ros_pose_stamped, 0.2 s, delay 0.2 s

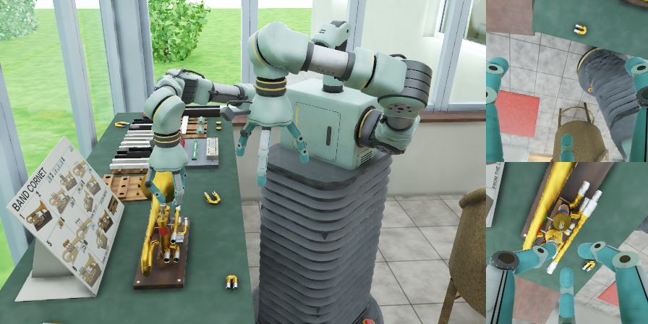R 586 -104 201, 0 0 -100, -72 69 0, 32, tips 0 -24 146, 21 12 146, -21 12 147. L 516 154 361, 0 0 -100, 0 -100 0, 142, tips 0 82 147, 71 -41 147, -71 -41 147. Base. Camera 1136 657 735, -66 -62 -43, -68 73 0
right_pose: {position: {x: 0.5862, y: -0.1036, z: 0.2010}, orientation: {x: -0.392, y: 0.920, z: 0.000, w: 0.000}}
right_gripper: {position: 0.0316}
right_thumb: {thumb_x: 0.0000, thumb_y: -0.0239, thumb_z: 0.1465}
right_index: {index_x: 0.0207, index_y: 0.0121, index_z: 0.1465}
right_middle: {middle_x: -0.0205, middle_y: 0.0117, middle_z: 0.1468}
left_pose: {position: {x: 0.5161, y: 0.1536, z: 0.3609}, orientation: {x: 1.000, y: 0.000, z: -0.001, w: 0.000}}
left_gripper: {position: 0.1421}
left_thumb: {thumb_x: 0.0000, thumb_y: 0.0820, thumb_z: 0.1466}
left_index: {index_x: 0.0711, index_y: -0.0410, index_z: 0.1465}
left_middle: {middle_x: -0.0711, middle_y: -0.0410, middle_z: 0.1465}
base: {forward: 0.0000, left: 0.0000, turn_left: 0.000}

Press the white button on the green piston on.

right_pose: {position: {x: 0.5864, y: -0.1041, z: 0.1803}, orientation: {x: -0.393, y: 0.920, z: 0.001, w: 0.000}}
right_thumb: {thumb_x: 0.0000, thumb_y: -0.0239, thumb_z: 0.1464}
right_index: {index_x: 0.0207, index_y: 0.0122, index_z: 0.1464}
right_middle: {middle_x: -0.0206, middle_y: 0.0118, middle_z: 0.1468}
left_pose: {position: {x: 0.5160, y: 0.1534, z: 0.3609}, orientation: {x: 1.000, y: 0.000, z: -0.001, w: 0.000}}
base: {forward: -0.0001, left: -0.0001, turn_left: 0.000}
